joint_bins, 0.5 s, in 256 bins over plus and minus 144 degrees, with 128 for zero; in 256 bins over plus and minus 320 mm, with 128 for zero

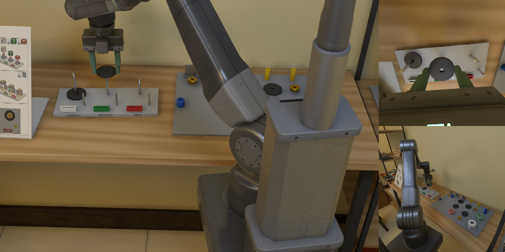R joints -40 51 66 0 63 46, 565 337 106, 0 1 -100, -11 -99 -1, 57. Torso joints 442. Base. Camera -807 298 975, 77 -12 -62, -14 -99 1

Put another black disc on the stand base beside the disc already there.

128 129 128 128 127 128 109 128 128 128 128
